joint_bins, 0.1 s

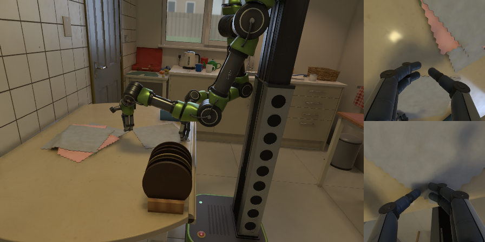R joints -27 -26 116 40 -57 123, 304 -24 796, 5 17 -99, -32 -93 -17, 14, tips 0 -16 146, 12 15 147, -12 15 147. L joints -6 11 95 38 -72 130, 593 89 881, 10 -14 -99, 57 -80 17, 14, tips 0 16 146, 12 -15 146, -12 -15 147. Torso joints 656. Base. Camera 272 1120 1342, 4 -93 -36, -100 -6 6

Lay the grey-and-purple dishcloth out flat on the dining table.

128 129 128 128 128 128 33 128 128 128 128 128 128 128 128 128 128 129 127 128 128 128 28 128 128 128 128 128 128 128 128 128 128 128 128 128
